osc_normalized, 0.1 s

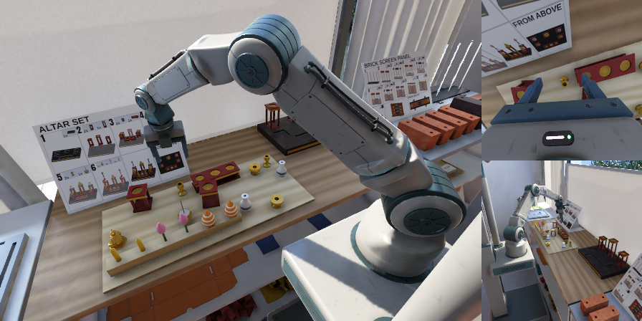R 578 382 147, 17 -3 -98, -19 -98 0, 79. Base. Camera -99 413 587, 74 -30 -60, -41 -91 -6

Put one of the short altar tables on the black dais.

[-0.043, 0.147, -0.019, 0.003, 0.004, -0.011, -0.50, 0.000, 0.000, 0.000]
